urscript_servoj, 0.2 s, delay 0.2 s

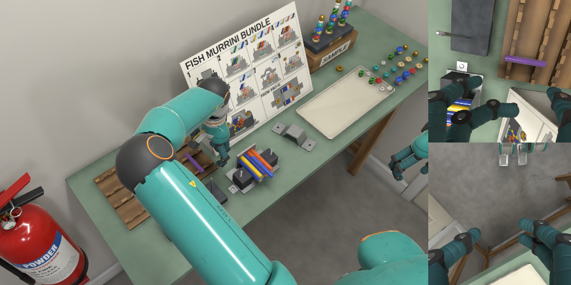R joints 87 64 -60 124 99 -95 -10, 362 -158 165, 0 0 -100, 0 100 0, 50, tips 0 -34 146, 12 33 147, -12 33 147. L joints 113 66 -118 89 -65 63 73, 511 302 96, 0 0 -100, 77 64 0, 64, tips 0 73 145, 12 -31 147, -12 15 123. Torso joints 479. Base. Camera -33 358 933, 57 -6 -82, -11 -99 0
servoj([1.5218, 1.1171, -1.0519, 2.1629, 1.7221, -1.6631, -0.1822]) # right
rq_move(155) # right
set_thumb([0.000, -0.034, 0.146]) # right
set_index([0.012, 0.033, 0.147]) # right
set_middle([-0.012, 0.033, 0.147]) # right
servoj([1.9703, 1.1582, -2.0568, 1.5519, -1.1382, 1.1066, 1.2729]) # left
rq_move(126) # left
set_thumb([0.000, 0.073, 0.145]) # left
set_index([0.012, -0.031, 0.147]) # left
set_middle([-0.012, 0.015, 0.123]) # left
set_torso([0.479])
set_base([0.000, 0.000, 0.0000])

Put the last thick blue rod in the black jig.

rq_move(154) # right
servoj([1.8700, 1.2527, -2.0355, 1.3834, -1.1193, 1.1416, 1.0164]) # left
rq_move(128) # left
set_thumb([0.000, 0.073, 0.146]) # left
set_index([0.012, -0.030, 0.146]) # left
set_base([0.000, 0.000, 0.0001])
